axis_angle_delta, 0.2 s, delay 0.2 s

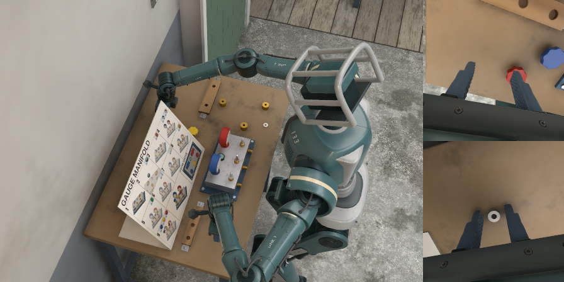R 651 -148 13, 12 0 -99, 1 -100 0, 34. L 294 285 62, 0 0 -100, 8 -100 0, 56. Base. Camera 80 984 1784, 17 -51 -85, -95 -30 -1

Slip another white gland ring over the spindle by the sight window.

right position: 0.0 0.0 -0.1; rotation: -0.74 0.67 0.01 0.1; gripper: 0.1
left position: 0.1 0.0 0.0
base: 0.0 0.0 0.0
